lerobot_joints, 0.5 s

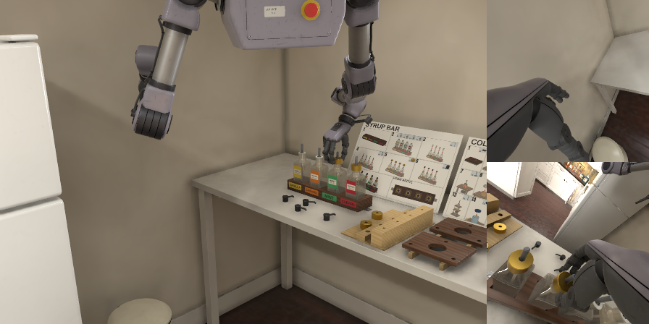R joints 27 15 50 44 -99 -125, 437 -328 170, 1 0 -100, -41 91 0, 45, tips 15 17 124, 23 77 126, 5 77 125, -11 40 66, -27 38 59. L joints -5 20 128 15 -84 13, 430 331 396, 0 0 -100, -100 0 0, 96, tips 15 12 123, 26 -105 124, 5 -106 125, -16 -106 122, -40 -102 103. Torso joints 732. Base. Camera -1242 318 703, 94 -16 -29, -18 -98 -4
{"right_j1.pos": 26.7, "right_j2.pos": 14.7, "right_j3.pos": 50.1, "right_j4.pos": 44.1, "right_j5.pos": -98.8, "right_j6.pos": -124.7, "right_grip.pos": 46, "right_thumb_x.pos": 14.9, "right_thumb_y.pos": 17.0, "right_thumb_z.pos": 124.3, "right_index_x.pos": 23.2, "right_index_y.pos": 76.5, "right_index_z.pos": 125.6, "right_middle_x.pos": 5.0, "right_middle_y.pos": 76.5, "right_middle_z.pos": 125.1, "right_ring_x.pos": -11.3, "right_ring_y.pos": 40.2, "right_ring_z.pos": 66.1, "right_little_x.pos": -27.1, "right_little_y.pos": 37.8, "right_little_z.pos": 59.2, "left_j1.pos": -5.3, "left_j2.pos": 20.5, "left_j3.pos": 128.4, "left_j4.pos": 15.1, "left_j5.pos": -84.4, "left_j6.pos": 12.6, "left_grip.pos": 100, "left_thumb_x.pos": 15.0, "left_thumb_y.pos": 12.0, "left_thumb_z.pos": 123.1, "left_index_x.pos": 25.9, "left_index_y.pos": -105.4, "left_index_z.pos": 124.4, "left_middle_x.pos": 5.0, "left_middle_y.pos": -106.2, "left_middle_z.pos": 125.3, "left_ring_x.pos": -16.1, "left_ring_y.pos": -106.3, "left_ring_z.pos": 121.7, "left_little_x.pos": -39.7, "left_little_y.pos": -102.0, "left_little_z.pos": 103.2, "t1.pos": 731.6, "forward.pos": 0.0, "left.pos": 0.0, "turn_left.pos": 0.0}

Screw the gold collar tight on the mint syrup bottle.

{"right_j1.pos": 26.8, "right_j2.pos": 15.0, "right_j3.pos": 49.8, "right_j4.pos": 44.6, "right_j5.pos": -98.1, "right_j6.pos": -123.2, "right_grip.pos": 19, "right_thumb_x.pos": 14.9, "right_thumb_y.pos": 25.3, "right_thumb_z.pos": 124.3, "right_index_x.pos": 22.7, "right_index_y.pos": 66.8, "right_index_z.pos": 125.6, "right_middle_x.pos": 5.0, "right_middle_y.pos": 66.9, "right_middle_z.pos": 125.1, "right_ring_x.pos": -11.4, "right_ring_y.pos": 40.4, "right_ring_z.pos": 65.5, "right_little_x.pos": -27.2, "right_little_y.pos": 38.1, "right_little_z.pos": 58.9, "left_j1.pos": -5.3, "left_j2.pos": 20.5, "left_j3.pos": 128.4, "left_j4.pos": 15.1, "left_j5.pos": -84.4, "left_j6.pos": 12.6, "left_grip.pos": 100, "left_thumb_x.pos": 15.0, "left_thumb_y.pos": 11.9, "left_thumb_z.pos": 123.1, "left_index_x.pos": 25.9, "left_index_y.pos": -105.4, "left_index_z.pos": 124.4, "left_middle_x.pos": 5.0, "left_middle_y.pos": -106.2, "left_middle_z.pos": 125.3, "left_ring_x.pos": -16.1, "left_ring_y.pos": -106.3, "left_ring_z.pos": 121.7, "left_little_x.pos": -39.7, "left_little_y.pos": -102.0, "left_little_z.pos": 103.2, "t1.pos": 731.6, "forward.pos": 0.1, "left.pos": 0.0, "turn_left.pos": 0.0}
